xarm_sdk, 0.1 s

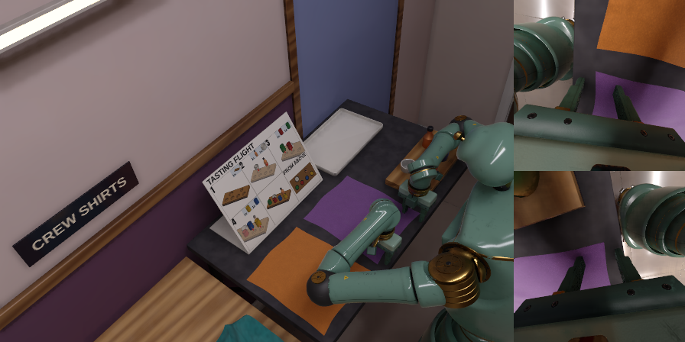R 339 -112 13, 2 0 -100, -100 5 -2, 52. L 343 100 13, 2 -1 -100, 100 -7 2, 50. Base. Camera -55 907 1276, 54 -48 -69, -75 -65 -12
right.set_servo_cartesian([338.9, -112.1, 12.7, -178.9, 0.2, -92.9])
right.set_gripper_position(399)
left.set_servo_cartesian([342.6, 100.5, 12.6, 179.0, 0.3, 86.2])
left.set_gripper_position(386)
base.move(0.0, 0.0, 0.0)

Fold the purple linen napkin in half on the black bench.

right.set_servo_cartesian([342.2, -111.7, 10.3, -178.8, 0.2, -92.9])
right.set_gripper_position(290)
left.set_servo_cartesian([345.1, 100.7, 8.3, 180.1, 0.0, 86.2])
left.set_gripper_position(294)
base.move(-0.1, 0.1, 0.0)
